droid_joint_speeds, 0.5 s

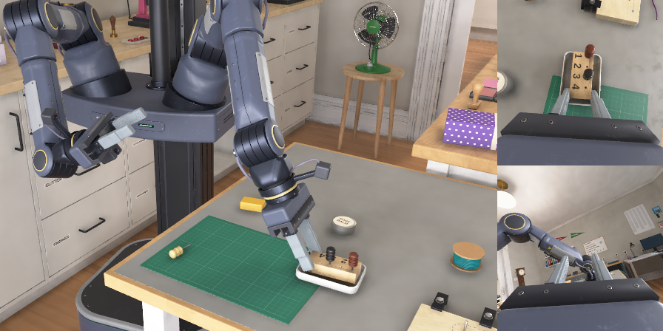R joints -22 85 -3 67 119 91 41, 529 233 1012, 6 86 51, 97 8 -24, 45. L joints 19 56 -21 67 141 -38 85, 536 581 810, 4 48 -88, 100 -8 0, 39. Torso joints 517. Camera 1397 751 1376, -86 -29 -41, -33 94 2

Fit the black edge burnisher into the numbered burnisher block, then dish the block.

[0.00, 0.00, 0.00, 0.00, 0.00, 0.00, 0.00, 0.60, 0.01, 0.03, 0.00, -0.01, 0.00, 0.01, 0.01, 1.00, 0.000]
